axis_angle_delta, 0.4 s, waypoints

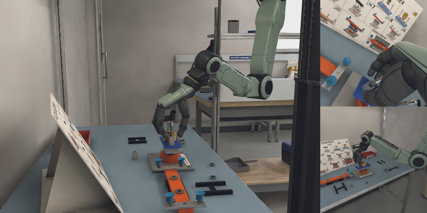R 477 353 126, 0 0 -100, 98 21 0, 32, tips 20 30 148, 31 82 150, 8 82 150, -13 48 79. Base. Camera 425 1383 389, 9 -98 -17, -100 -9 -1

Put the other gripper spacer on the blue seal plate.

position: 2.4 -1.4 5.4; gripper: 3.2; thumb: 0.0 0.1 0.0; index: 0.0 -0.1 0.0; middle: 0.0 0.0 0.0; ring: 0.0 0.0 0.0
